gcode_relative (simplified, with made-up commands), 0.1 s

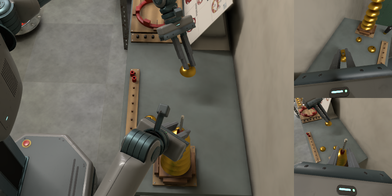R 660 -110 265, 40 58 -71, 82 -57 0, 31. L 707 220 160, 38 -59 -71, -84 -54 0, 18. Base. Camera 581 -588 1134, -2 56 -83, 100 3 0

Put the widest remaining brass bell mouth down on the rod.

T1 G91 G1 X-1.3 Y-1.4 Z0.5
T2 G91 G1 X-1.4 Y-8.6 Z7.3 A0.0 B0.0 C-1.0 S8.3
